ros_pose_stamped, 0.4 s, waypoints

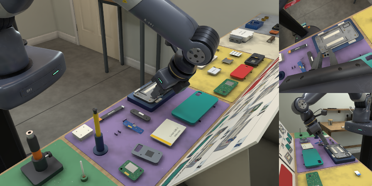R 534 115 57, -50 25 -83, 47 88 -1, 23. Base. Camera 713 -456 449, -33 77 -55, 92 38 -1
pose: {position: {x: 0.5339, y: 0.1153, z: 0.0568}, orientation: {x: -0.231, y: -0.929, z: -0.065, w: 0.283}}
gripper: {position: 0.0234}
base: {forward: 0.0000, left: 0.0000, turn_left: 0.000}

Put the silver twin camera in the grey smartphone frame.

pose: {position: {x: 0.5135, y: 0.2147, z: 0.0558}, orientation: {x: -0.179, y: -0.941, z: -0.051, w: 0.284}}
gripper: {position: 0.0185}
base: {forward: -0.0001, left: -0.0002, turn_left: 0.000}
